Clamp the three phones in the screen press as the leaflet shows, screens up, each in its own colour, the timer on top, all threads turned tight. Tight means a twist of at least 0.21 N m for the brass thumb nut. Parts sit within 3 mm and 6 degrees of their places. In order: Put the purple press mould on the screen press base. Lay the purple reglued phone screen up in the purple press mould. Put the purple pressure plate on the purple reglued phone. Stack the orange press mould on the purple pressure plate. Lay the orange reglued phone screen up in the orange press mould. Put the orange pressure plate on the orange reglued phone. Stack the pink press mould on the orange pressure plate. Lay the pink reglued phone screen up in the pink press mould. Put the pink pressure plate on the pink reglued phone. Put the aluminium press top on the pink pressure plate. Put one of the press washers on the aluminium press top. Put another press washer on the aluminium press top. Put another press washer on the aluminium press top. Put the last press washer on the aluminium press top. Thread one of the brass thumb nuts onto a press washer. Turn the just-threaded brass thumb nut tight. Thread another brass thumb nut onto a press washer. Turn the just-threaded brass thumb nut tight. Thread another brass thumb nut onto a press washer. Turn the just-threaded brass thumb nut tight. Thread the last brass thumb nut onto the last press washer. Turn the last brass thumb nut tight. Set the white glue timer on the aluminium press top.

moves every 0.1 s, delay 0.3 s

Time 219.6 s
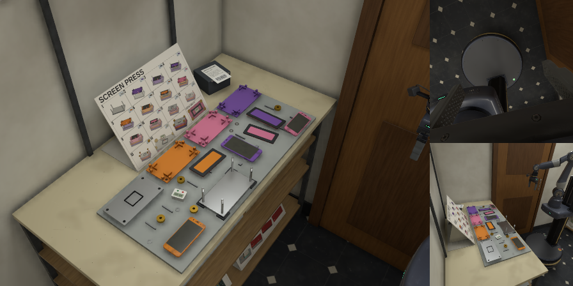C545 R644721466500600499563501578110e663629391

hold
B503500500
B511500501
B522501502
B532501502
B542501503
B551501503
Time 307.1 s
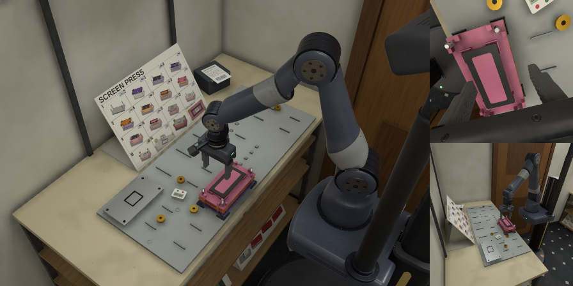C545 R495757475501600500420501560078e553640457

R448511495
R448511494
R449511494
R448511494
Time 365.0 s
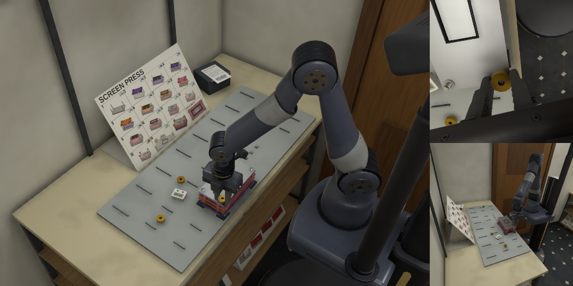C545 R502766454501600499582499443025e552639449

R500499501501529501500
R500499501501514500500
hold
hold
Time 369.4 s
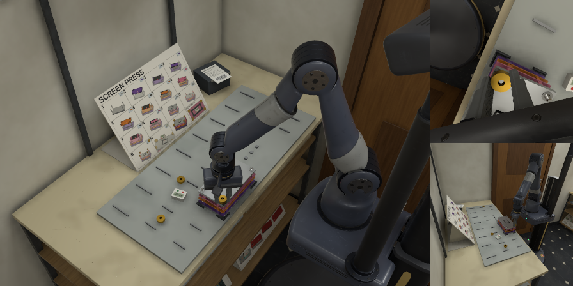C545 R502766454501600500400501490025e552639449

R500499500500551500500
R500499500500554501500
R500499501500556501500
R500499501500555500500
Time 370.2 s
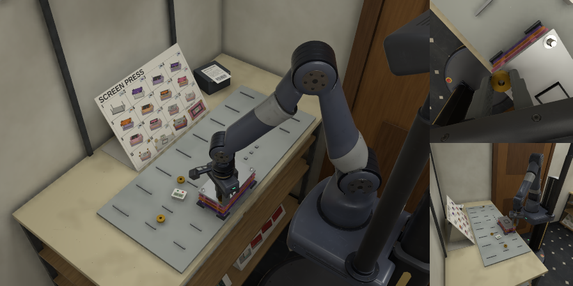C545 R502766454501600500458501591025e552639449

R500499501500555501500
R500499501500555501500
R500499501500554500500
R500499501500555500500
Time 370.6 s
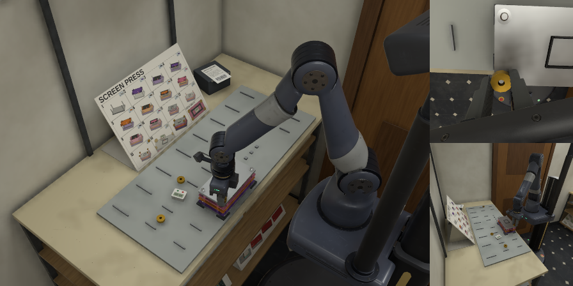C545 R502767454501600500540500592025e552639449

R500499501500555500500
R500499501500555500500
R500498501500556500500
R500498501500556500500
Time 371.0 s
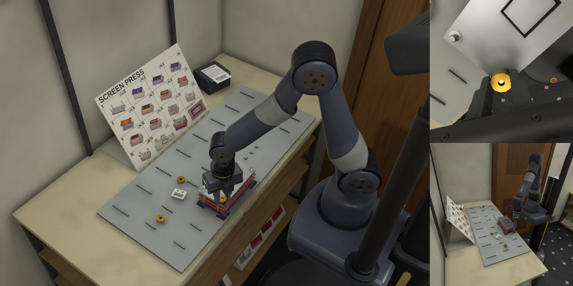C545 R502767454501600499595499532025e552639449

R500498501500555500500
R500498501500555500500
R500498501500553500500
R500498501500548500500
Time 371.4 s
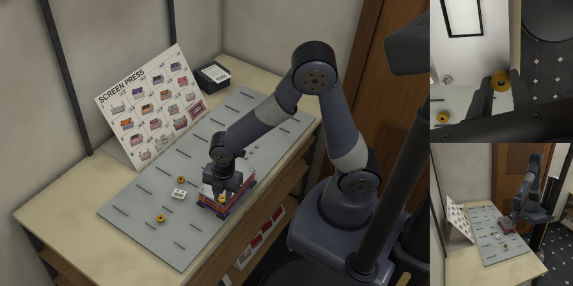C545 R502767454501600499588499452025e552639449

R501498501500536500500
R501498501500520500500
R501498501500507500500
hold
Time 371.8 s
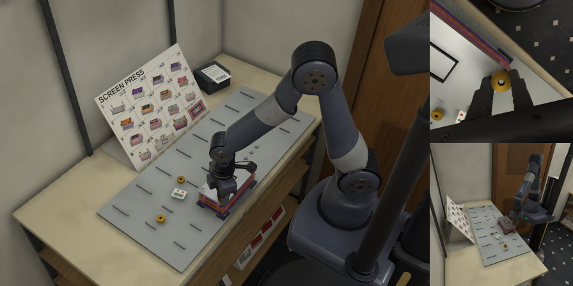C545 R502767454501600499527499404025e552639449

hold
R500498501500500500510
R500498501500500500508
hold
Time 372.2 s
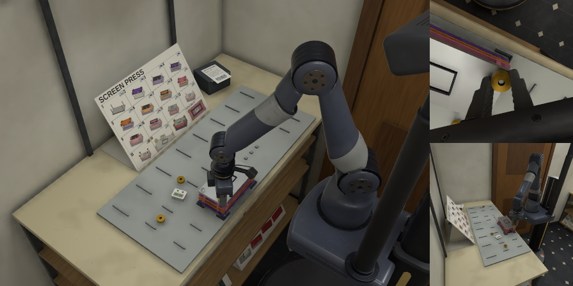C545 R502767454501600500509499400025e552639449

R502500500
R502500500500497500500
R501500500500485500500
R501499500500470500500
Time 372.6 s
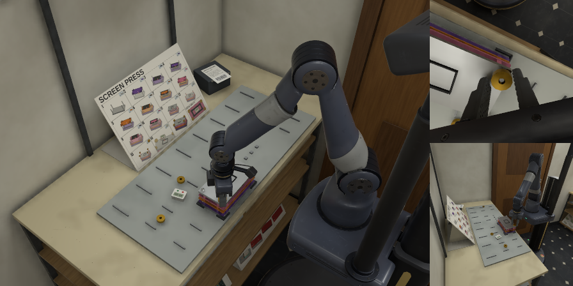C545 R502766454501600500509500400033e552639449

R501499500500457500500
R501500500500449500500
R501500501500447500500
R501500501500445500500
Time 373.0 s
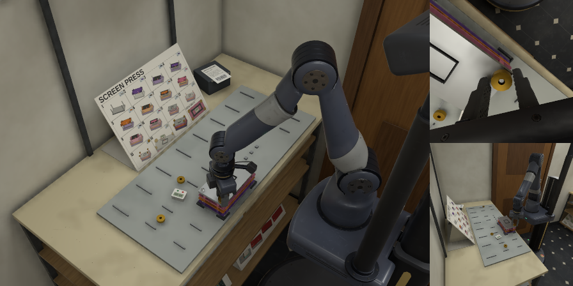C545 R502766454501600500540499409033e552639449

R501499500500445500500
R501499500500445500500
R501499501500446500500
R501500501500445500500
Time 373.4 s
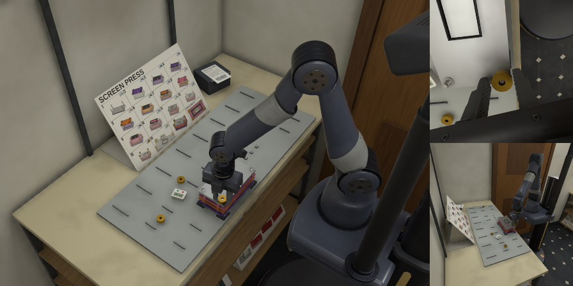C545 R502766454501600500594499467033e552639449

R501500500500444500500
R501500500500444500500
R501499500500445500500
R501499501500446500500
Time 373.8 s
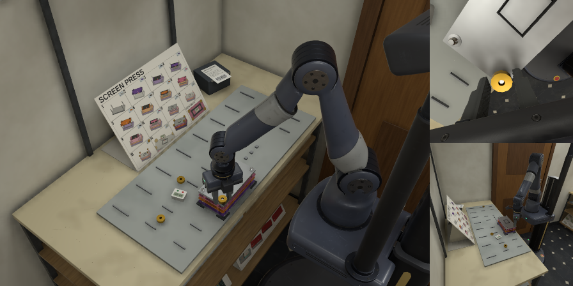C545 R502766454501600500588499547033e552639449

R501499501500446500500
R501500500500446500500
R500500500500445500500
R501500500500445500500
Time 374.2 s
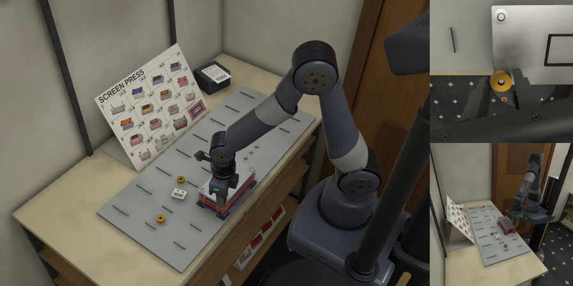C545 R502766454501600500524500597033e552639449

R501499501500445500500
R501499501500445500500
R500499500500445500500
R501500500500446500500
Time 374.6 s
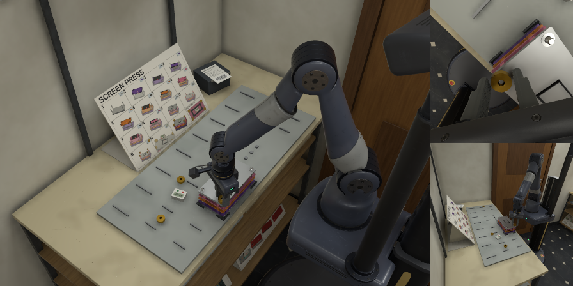C545 R502766454501600499445501583033e552639449

R501500500500453501500
R501499501500463501500
R501500501501479500500
R501501500501493500500
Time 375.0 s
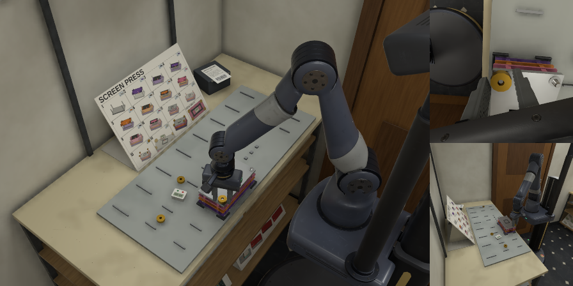C545 R502766454501600499401501517033e552639449

R501501500500499500500
hold
hold
R500499500500500500480
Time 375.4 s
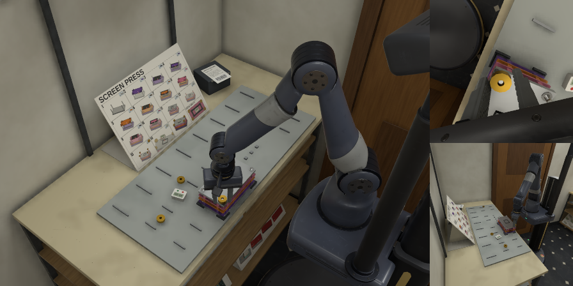C545 R502767454500600500400500490033e552639449

hold
hold
hold
R500499501500502501500
R500499501500508501500
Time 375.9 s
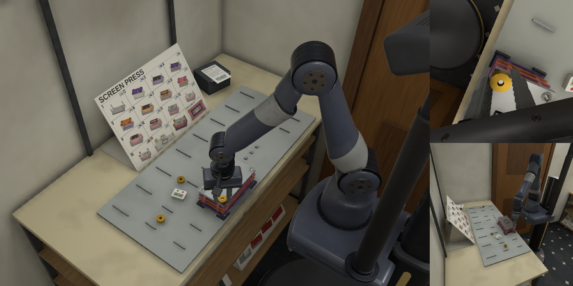C545 R502767454501600500400501490026e552639449

R500499501500517500500
R500499500500533501500
R500499500500547501500
R500499500500553501500
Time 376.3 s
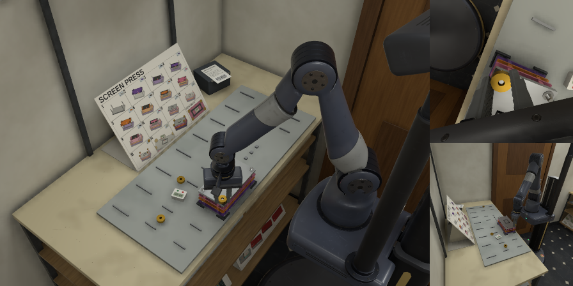C545 R502767454501600500400501495025e552639449

R500499501500556501500
R500499501500555501500
R500499501500554501500
R500499501500555501500
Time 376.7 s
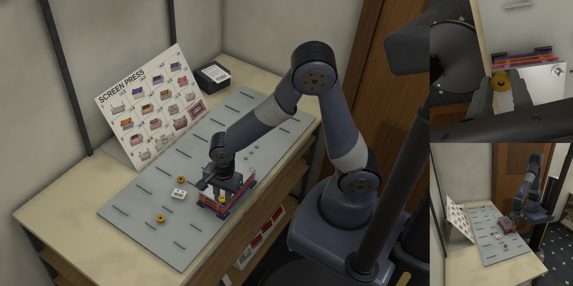C545 R502767454501600500417501556025e552639449

R500499501500555501500
R500499501500555501500
R500499501500555501500
R500499501500555501500
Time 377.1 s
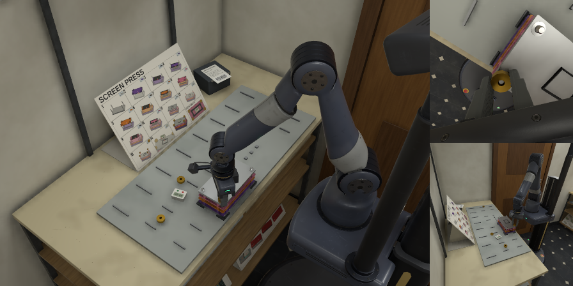C545 R502767454501600500485501599025e552639449

R500499501500555501500
R500499501500555501500
R500499501501556500500
R500499501501556500500
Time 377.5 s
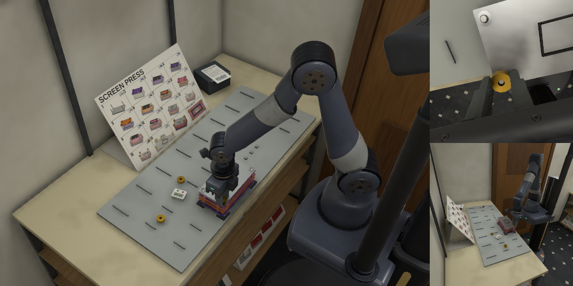C545 R502767454501600499564500577025e552639449

R500499501500556500500
R500499501500556500500
R500499501500554500500
R500499501500546500500
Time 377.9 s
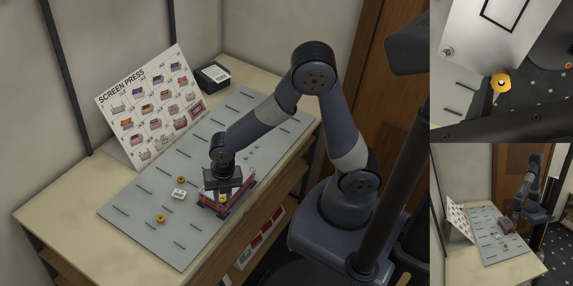C545 R502767454501600500600499505025e552639449

R500499501500538500500
R500499500500530501500
R500499500500522501500
R500499501500513500500
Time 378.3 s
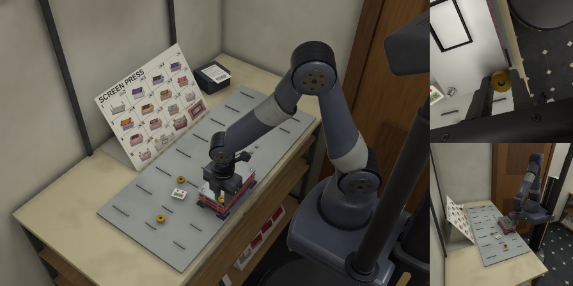C545 R502767454501600499575499434025e551639449

R501499501
hold
hold
R501499501500502500510
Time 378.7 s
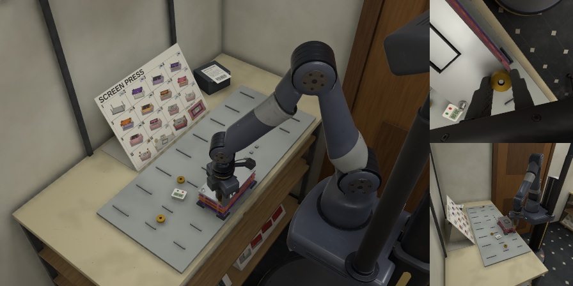C545 R502767454501600499551499414026e552639449

R501499501500502500509
hold
hold
R501496500500498500500
R501491500500493500500
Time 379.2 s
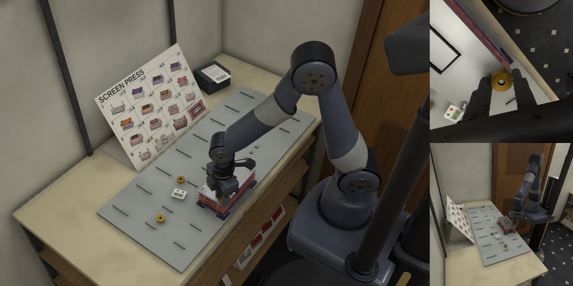C545 R502767454501600499550499413035e552639449

R501485500501481501500
R501479501501465500500
R498478500500454500500
R494482500500448500500
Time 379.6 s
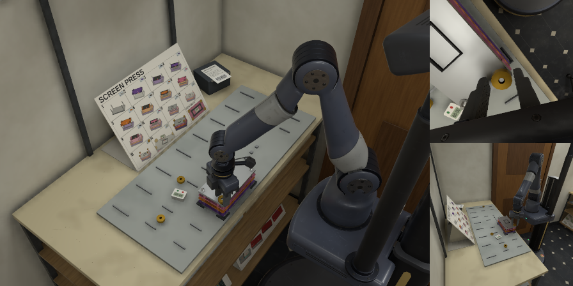C545 R502765454501600499553499415035e553639449

R489489500501445500503
R484498499501446500500
R480505498500446499500
R476510498500445499500
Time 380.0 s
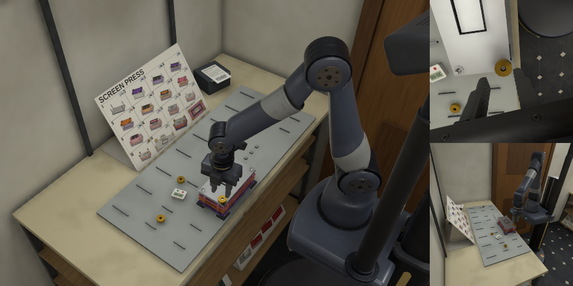C545 R501756454500600500594500465035e559636448

R475512498500446500500
R475513497500445501500
R475512497500445501500
R476512497501446500500
